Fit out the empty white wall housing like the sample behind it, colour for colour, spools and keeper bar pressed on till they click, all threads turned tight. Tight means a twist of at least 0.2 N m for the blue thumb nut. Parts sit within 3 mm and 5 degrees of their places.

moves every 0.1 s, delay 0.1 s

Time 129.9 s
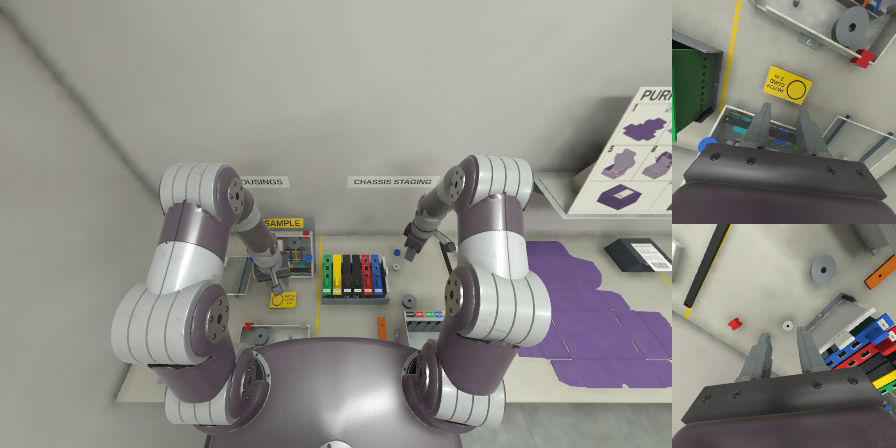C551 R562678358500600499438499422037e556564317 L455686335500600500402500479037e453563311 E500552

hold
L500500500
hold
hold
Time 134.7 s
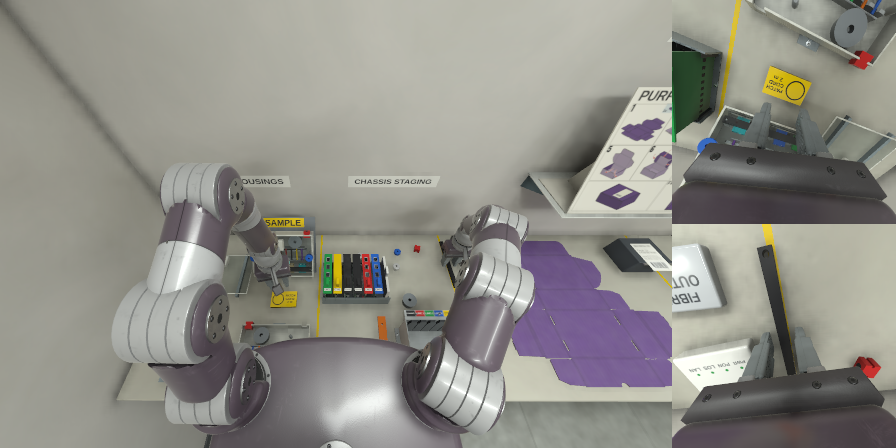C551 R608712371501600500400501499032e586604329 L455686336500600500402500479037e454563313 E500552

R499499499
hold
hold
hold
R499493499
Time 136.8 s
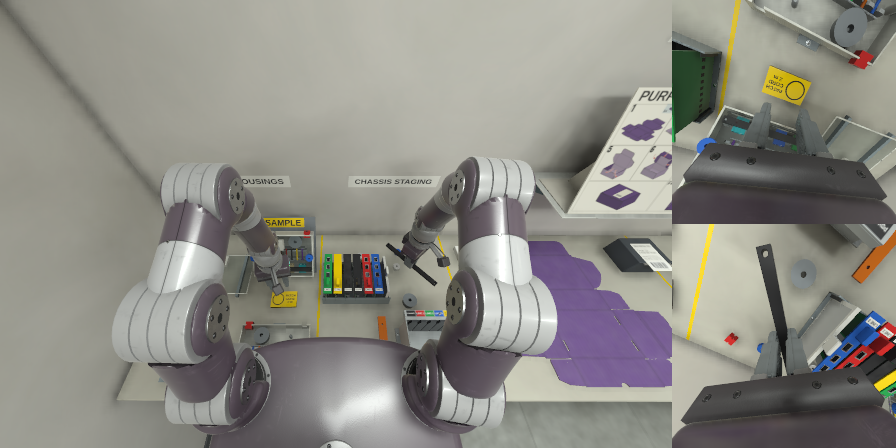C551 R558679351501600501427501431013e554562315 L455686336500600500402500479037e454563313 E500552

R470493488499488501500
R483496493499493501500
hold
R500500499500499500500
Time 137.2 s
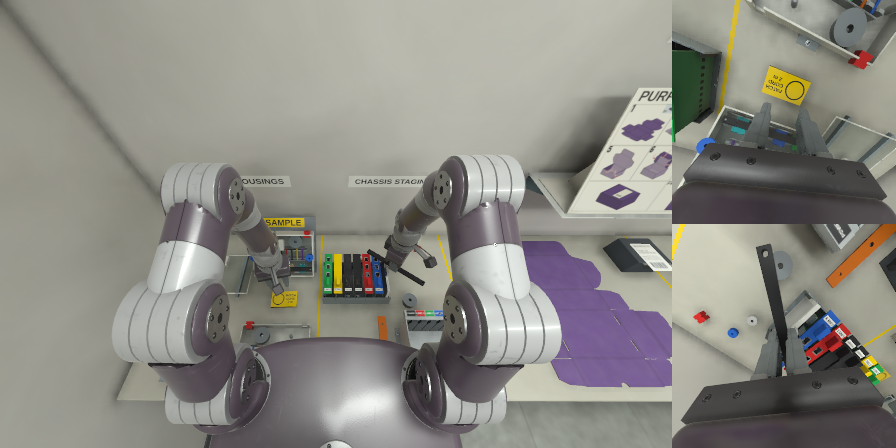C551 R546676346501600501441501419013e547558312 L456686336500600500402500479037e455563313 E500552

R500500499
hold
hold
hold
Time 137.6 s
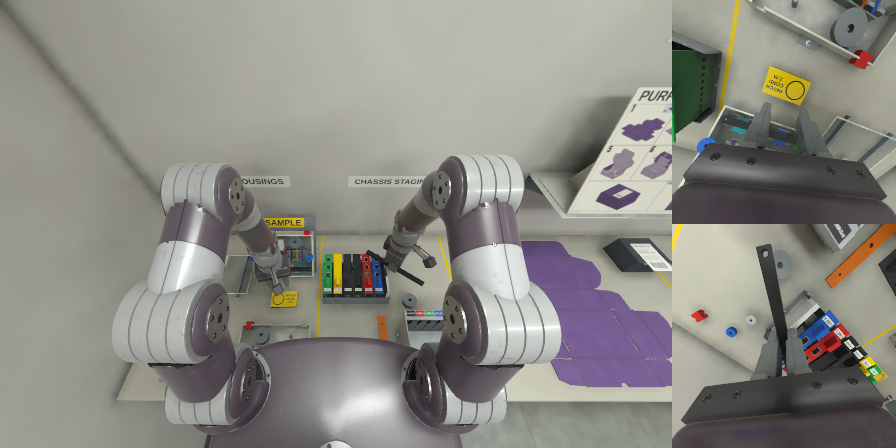C551 R545676346501600500442501419013e547558311 L455686336500600500402500479037e454563313 E500552

B497502500
B489508500
B479516499
B468523499
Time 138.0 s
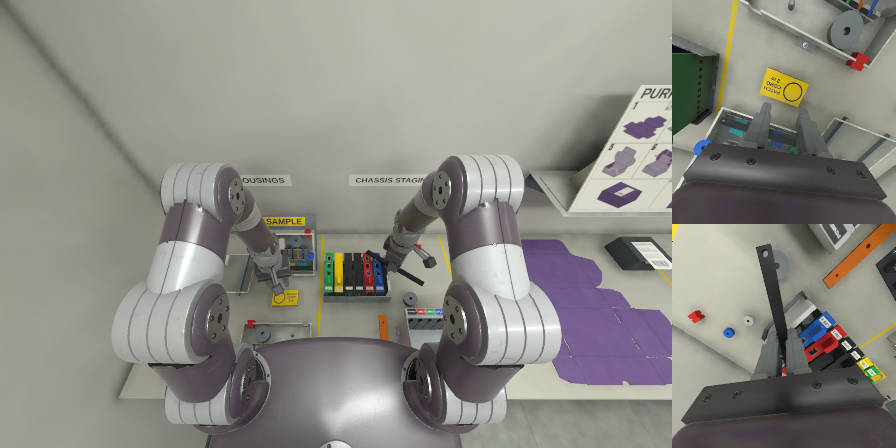C552 R545677345500600500442500419013e546558310 L455686335500600499402500479037e454563312 E500552

B460529499
B454534499
B451536498
B452535498
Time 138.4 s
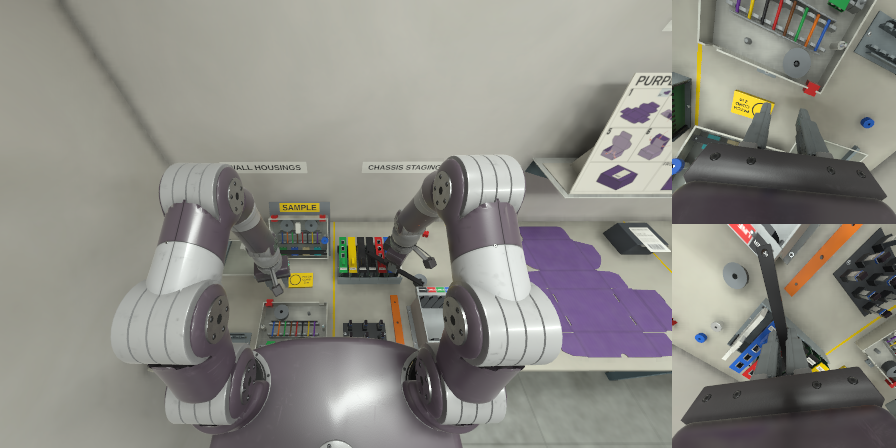C551 R545676345501600501442501419013e549558314 L455686335500600500402500479037e456563316 E500552

B456532499
B462528499
B470522499
B480514500
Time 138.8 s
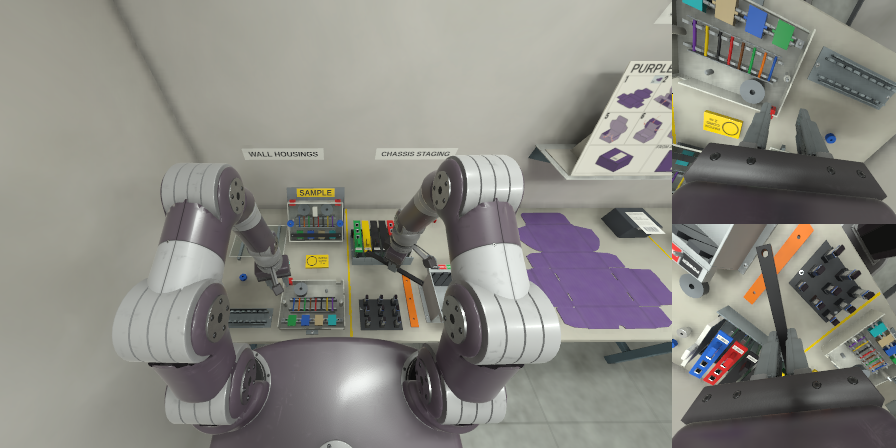C551 R546676346501600501442501419013e549558315 L456686336500600500402500479037e456563316 E500552

B491506500
hold
hold
R501500501
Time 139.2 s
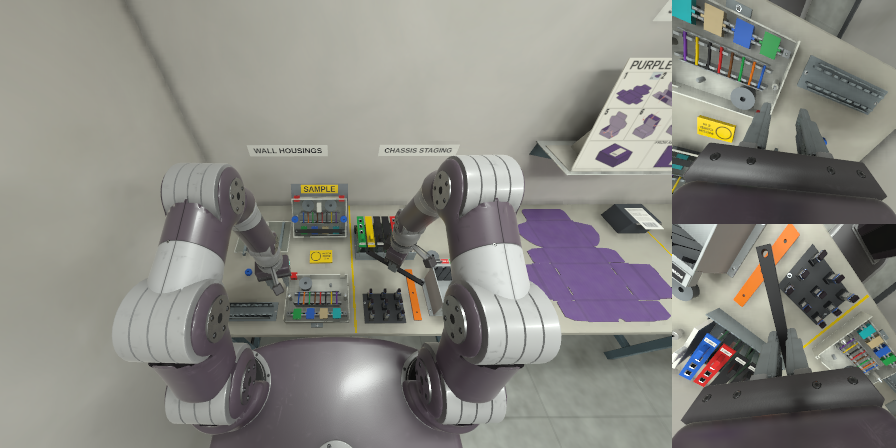C551 R546676346501600501442501419013e547558312 L456686336500600500402500479037e455563313 E500552

hold
hold
hold
hold
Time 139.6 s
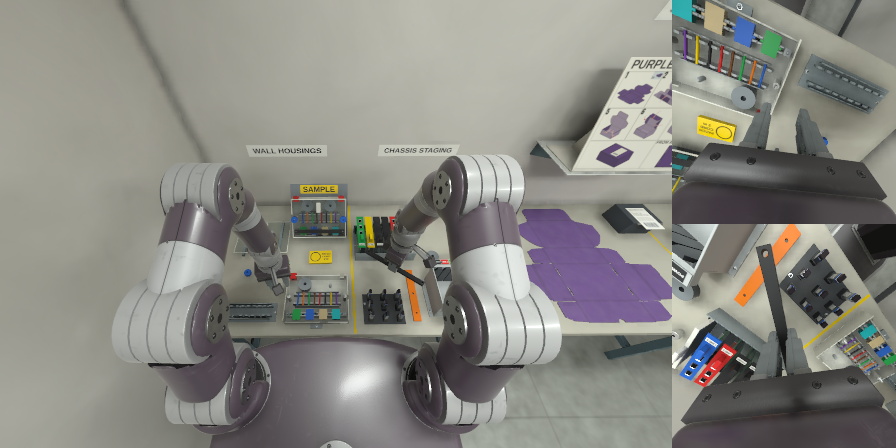C551 R546676346501600501442501419013e547558312 L456686336500600500402500479037e455563313 E500552

hold
hold
R488499494500497500500 L491496495500501500500
R475501488500493500500 L480493491500502500500
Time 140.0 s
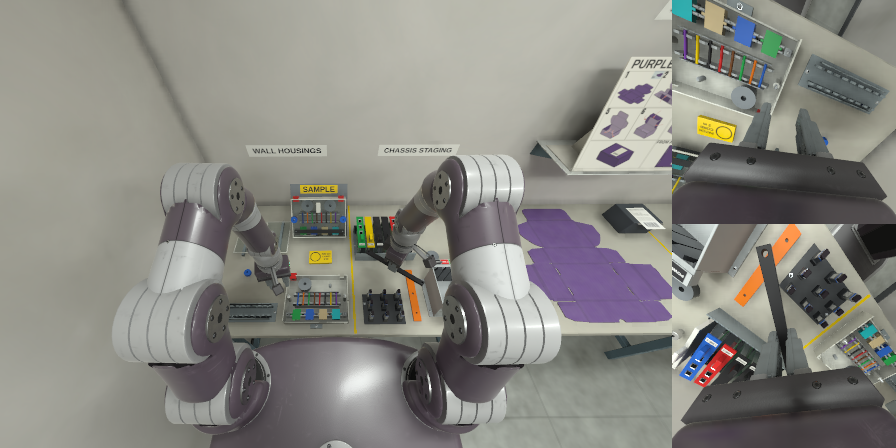C551 R545676345501600500442501418013e547558311 L455686335500600500402500479037e454563313 E500552

R463506483500490500500 L467496486500504500500
R455512480500487501500 L459500484500505500500
R452515479500486501500 L456501483500505500500
R451516479500486501500 L455501483500505500500
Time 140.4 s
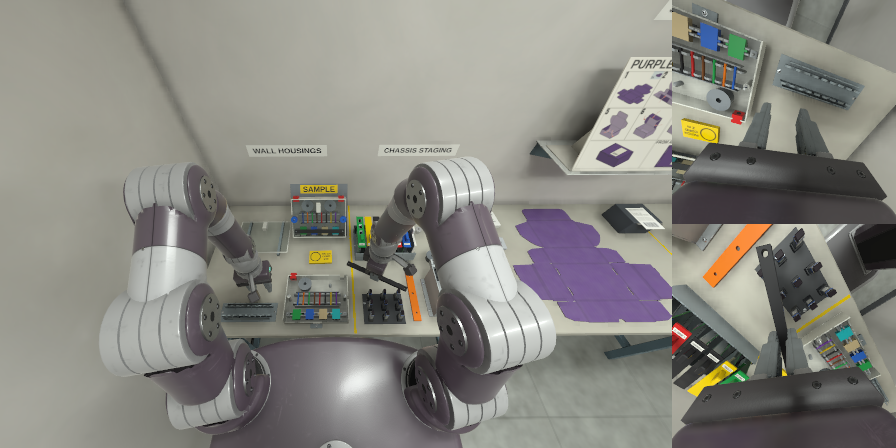C551 R529680338501600501457501410013e538559310 L440685330501600500401501485037e446561310 E500552

R452516478500486501500 L455501482500505501500
R452515478500486502500 L455501481500505501500
R452516478500486502500 L456501481500506501500
R452516478500487501500 L457501482500506501500
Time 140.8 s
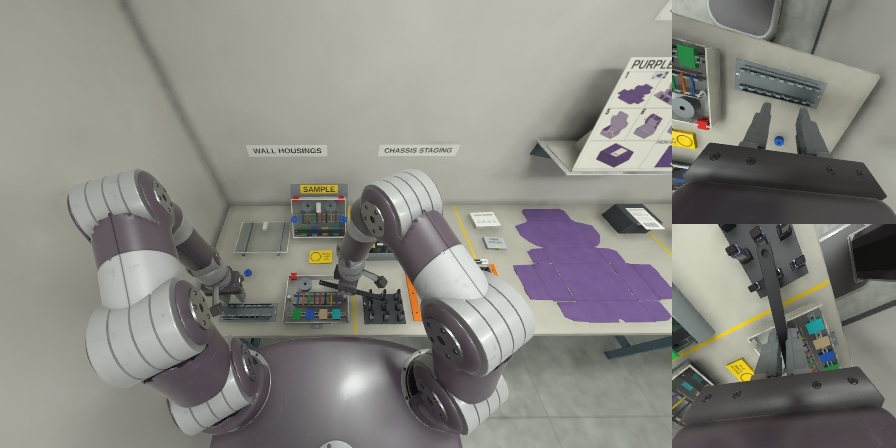C551 R508687329501600501476501403013e523564309 L421685323501600500400501493037e432562305 E500552

R453517479500487501500 L462500485500504501500
R455519480499487501500 L471500488500503501500
R464520483499489501500 L484500493
R475520488500492502500 L495499497
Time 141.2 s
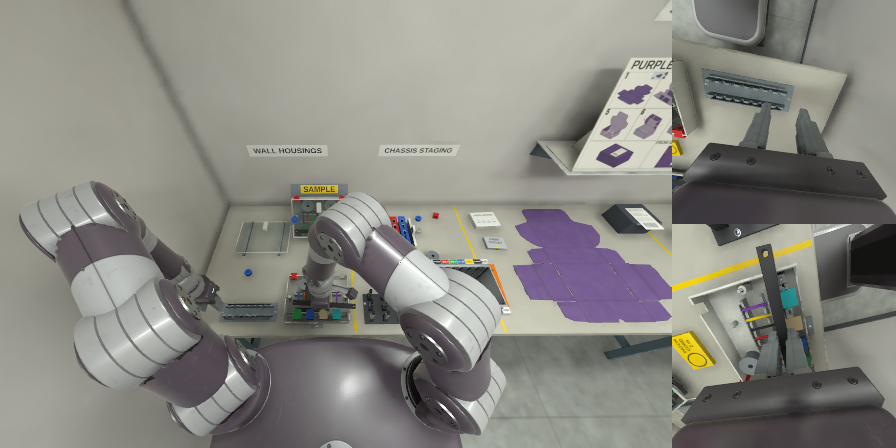C551 R489695320501600501495501400013e508572305 L407686317501600501400501499037e421563300 E500552

R487513493500496502500
hold
hold
hold
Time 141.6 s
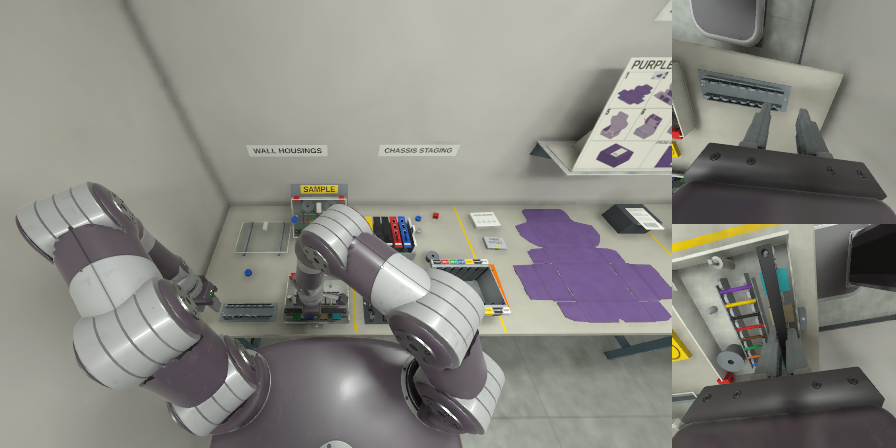C551 R483700318500600500501500400013e502577303 L406686317500600500400500499037e420563300 E500552

hold
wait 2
R502499500
hold
hold
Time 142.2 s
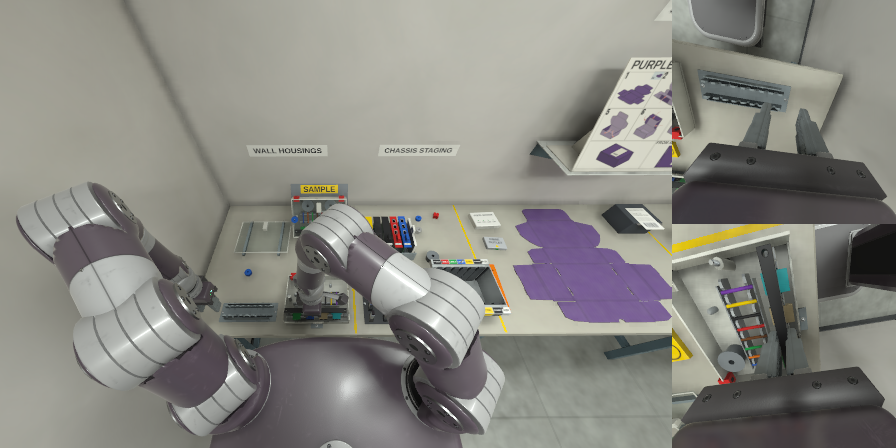C551 R484700318500600500500500400013e502577304 L406686317500600500400500499037e420563300 E500552

hold
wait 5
R502504497
R503509496
R502511497501499500500
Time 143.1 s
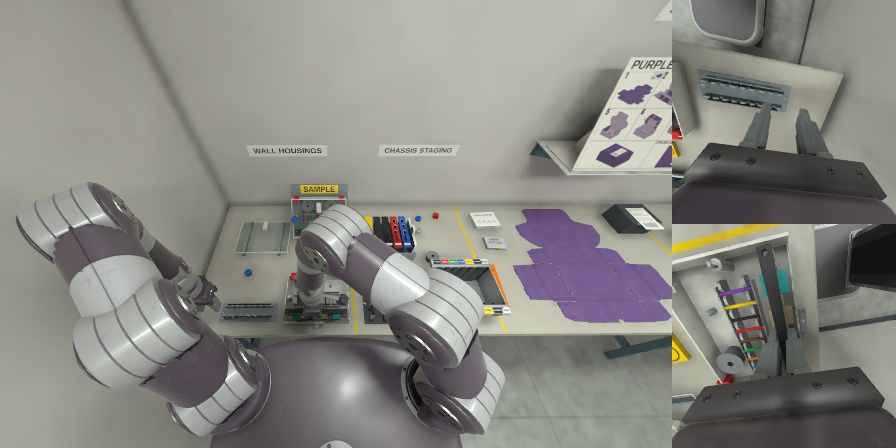C551 R484701317500600500500500400013e502578304 L406686317500600500400500499037e420563300 E500552

R501512499
R501512499500500500500
R501510499
R501510499
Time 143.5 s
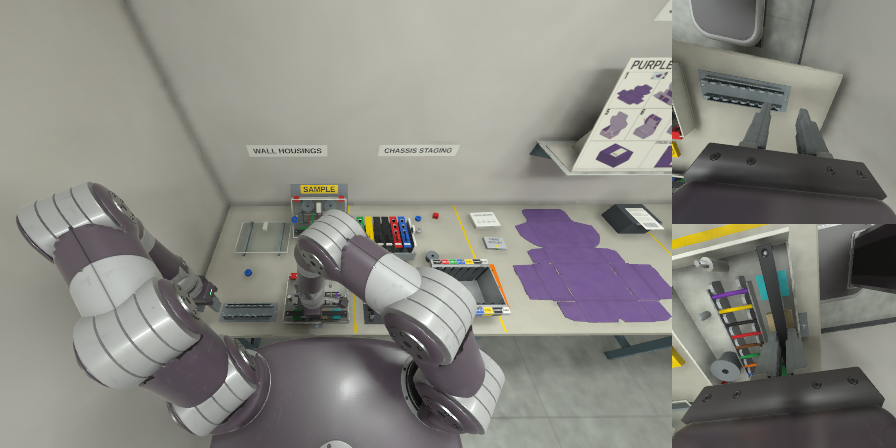C551 R484705318500600501501501400013e500581305 L406686317500600500400500499037e420563300 E500552

hold
hold
hold
R501504499
R501498499
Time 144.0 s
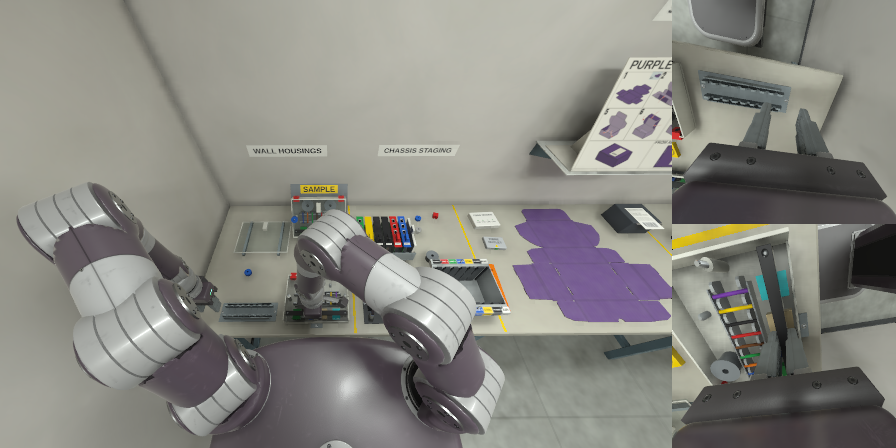C551 R484705318500600501501501400013e500581305 L406686317500600500400500499037e420563301 E500552

R501497499
hold
R501496499
hold
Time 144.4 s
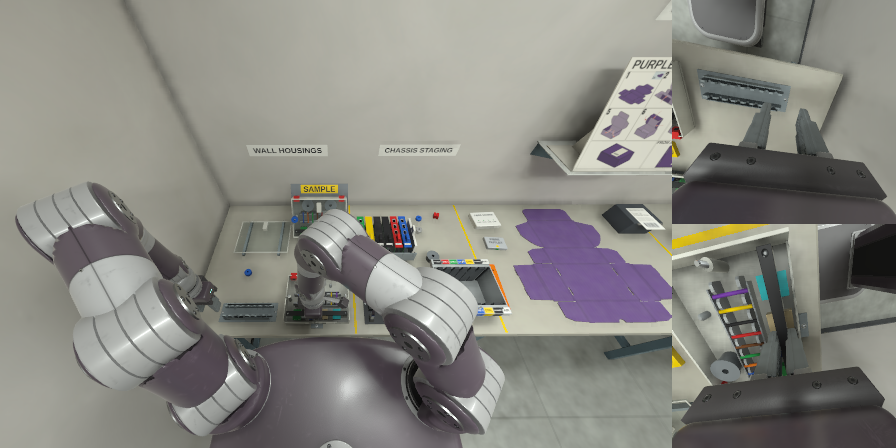C551 R484705317500600501501501400013e500581304 L406686317500600500400500499037e421563300 E500552

hold
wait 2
R501496499500500500513
hold
hold
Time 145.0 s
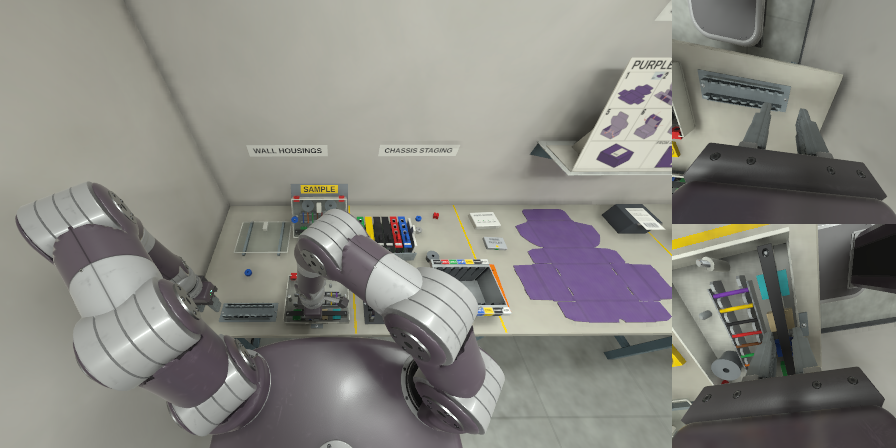C551 R484704317500600501501501400026e500581304 L406686317500600500400500499037e421563300 E500552

hold
R501497499
R501491499
R509486503500503500500
